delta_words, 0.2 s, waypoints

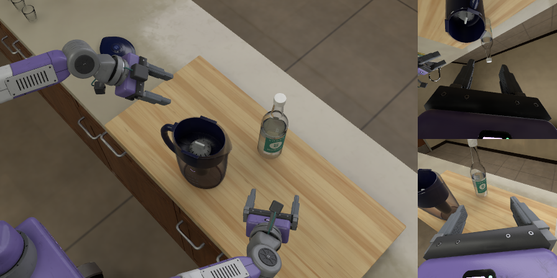R 140 1030 410, 24 47 85, 97 -11 -22, 94. L -124 896 649, 75 66 11, 7 -24 97, 55. Camera 2277, -2 87 49, 100 2 0

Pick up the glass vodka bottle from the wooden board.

R right 2 down 24 away 40 cw 1 tipleft 1 L right 25 down 10 away 1 tipaway 17 cw 14 tipleft 4
